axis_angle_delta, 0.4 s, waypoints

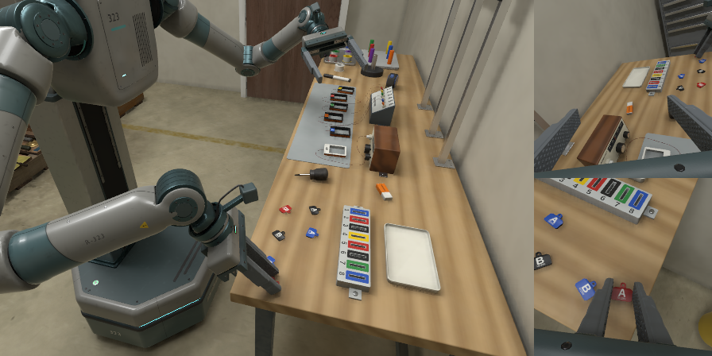R 594 -381 747, 54 19 -82, 33 -94 0, 29. L 656 205 974, 50 -79 -35, -87 -45 -21, 128. Camera 669 -778 1284, -18 79 -59, 97 24 3

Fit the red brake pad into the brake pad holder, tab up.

right position: 0.0 0.1 0.3; rotation: 0.07 -0.19 0.98 3.1; gripper: 0.0
left position: 0.0 0.0 0.0; rotation: -0.35 -0.94 0.04 0.1
